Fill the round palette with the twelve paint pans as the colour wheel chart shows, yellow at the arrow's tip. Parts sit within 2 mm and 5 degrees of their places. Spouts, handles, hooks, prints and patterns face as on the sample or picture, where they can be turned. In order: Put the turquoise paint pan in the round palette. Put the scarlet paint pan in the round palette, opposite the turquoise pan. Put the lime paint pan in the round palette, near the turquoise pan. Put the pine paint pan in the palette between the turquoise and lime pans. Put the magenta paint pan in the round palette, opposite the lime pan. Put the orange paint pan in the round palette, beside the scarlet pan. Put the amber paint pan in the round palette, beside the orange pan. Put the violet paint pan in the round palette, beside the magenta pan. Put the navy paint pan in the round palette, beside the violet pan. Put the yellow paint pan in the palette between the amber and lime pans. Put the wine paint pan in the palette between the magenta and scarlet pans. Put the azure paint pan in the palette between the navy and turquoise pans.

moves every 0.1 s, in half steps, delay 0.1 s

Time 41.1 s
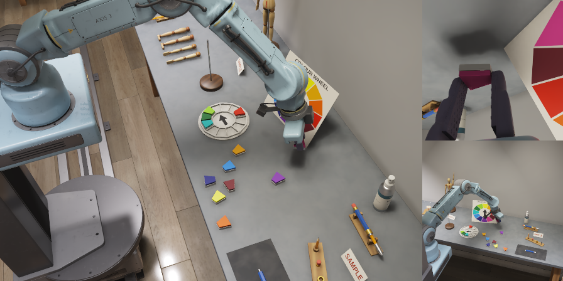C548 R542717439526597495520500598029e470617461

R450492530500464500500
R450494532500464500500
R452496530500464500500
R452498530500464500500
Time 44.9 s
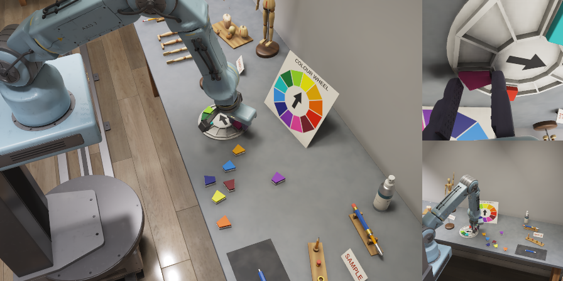C548 R499727467514597520419499559034e463602442

R491468459490484506500
R488472436486476509500
R484478416481470510500
R484484406479468510500
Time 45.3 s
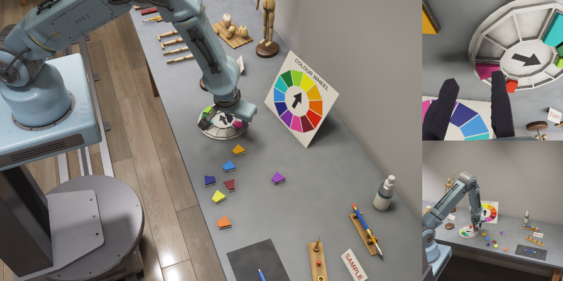C548 R497720459508599515413500550039e459596442

R485490404480468508500
R486494407478470505500
R485494404476468505500
R484496406476468505500
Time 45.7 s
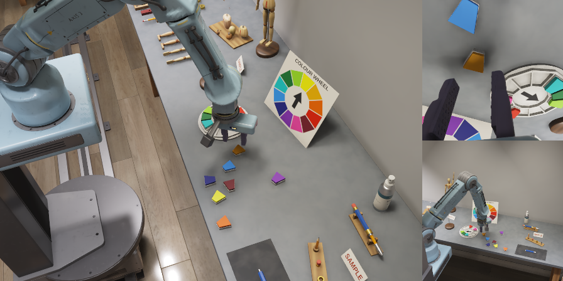C548 R493717438500600501404500528039e457593439

R486500407479470503500
R487502405477468503500
R487502405477468501500
R487504405478468499500
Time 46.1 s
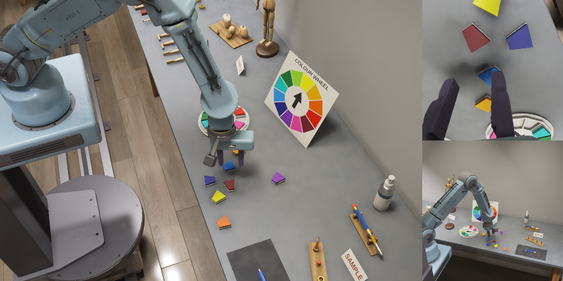C548 R490717418499599484400500505039e457593438

R487506403478468497500
R490508408477468495500
R490512409477468495500
R491518420479470493500
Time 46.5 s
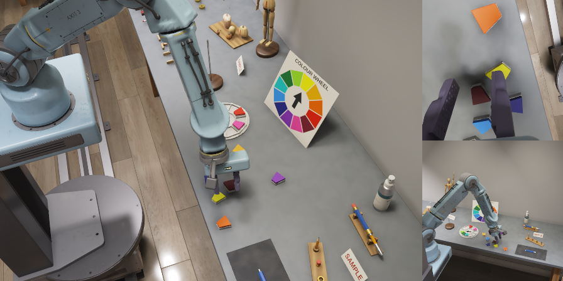C548 R487718397507595468402500480039e459596438

R493522431479470491500
R496522454481474492500e536564549
R499520475485480495500e529556544
R501512488491488496500
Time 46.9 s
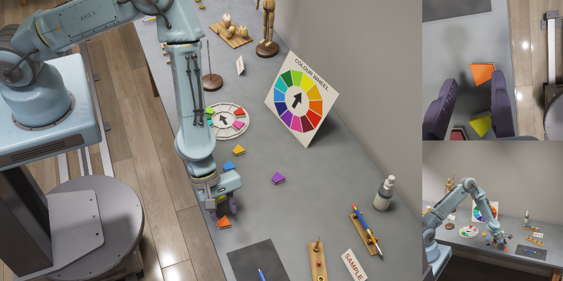C548 R485722383519589458409501459039e466608446

hold
hold
hold
R502510502
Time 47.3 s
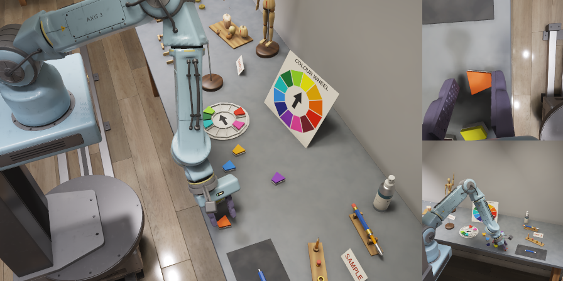C548 R485724381523586455411500455039e468612450

R501518504502500502500
R501518504
R502516500500500500500
R502512500
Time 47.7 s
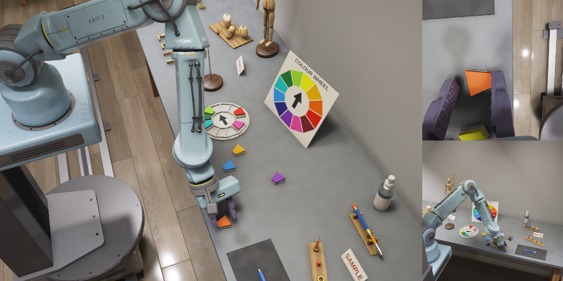C548 R486726382522587456411500454039e469614450

R500506500500500500486
R498502500
R500504500
hold
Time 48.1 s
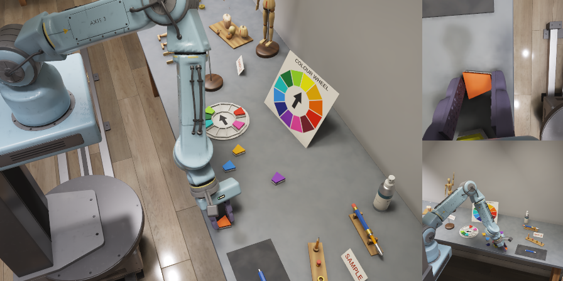C548 R486728382522587456411500455029e470616450

hold
R500490500500500500495
R501478504
R502466517500496500500
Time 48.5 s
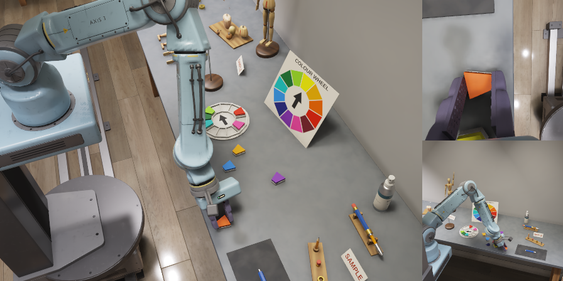C548 R486727382522587456411500455029e469616450

R504462536500492500500
R506466563500490500500
R509472586500488500500
R512478601500488500500
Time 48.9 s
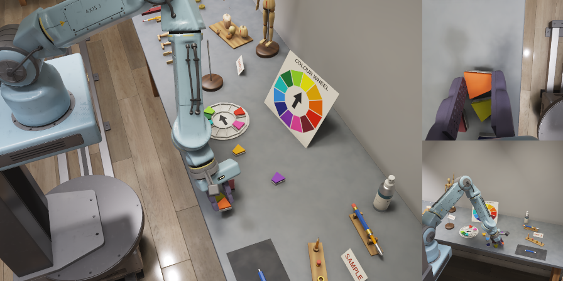C548 R487719392525587457414500449029e467608457

R513482607500488500500
R512488611500488500500
R512492611500488500500
R511494613500486500500
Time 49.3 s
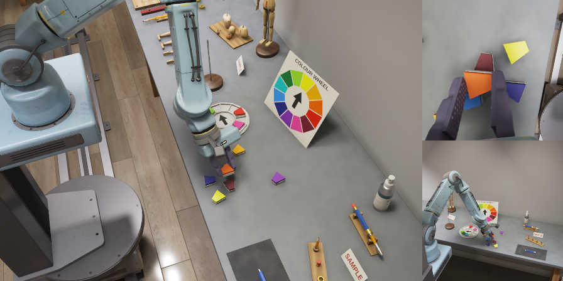C548 R490716415529587460419500441029e462604477

R511496613500486500500
R513500614500486500500
R512502609500488500500
R512504611500488500500
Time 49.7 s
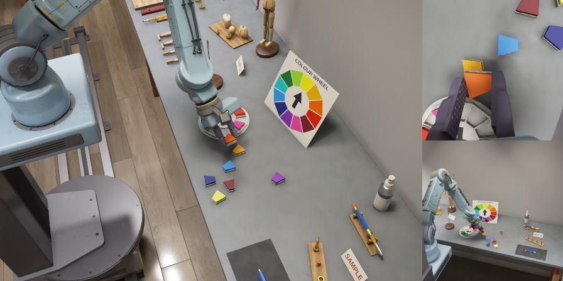C548 R493715440534587463426500433029e454603496

R511506613500486500500
R511510607500486500500
R511514603500486500500
R510518591500488500500
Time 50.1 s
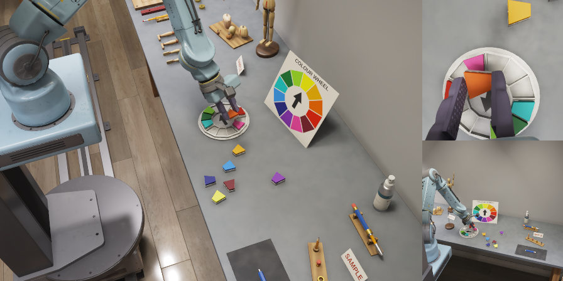C548 R495717464537587466433500426029e446604511

R508520572500488500500
R504522546500488500500
R502520525502492500500
R502514511502496500500
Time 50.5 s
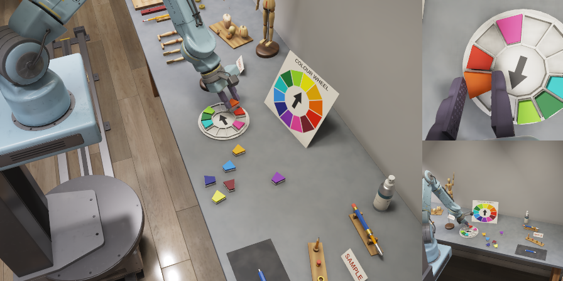C548 R497721477540587469439500421029e441608519

R502504502500498500500
R500500500
hold
hold
R500504498
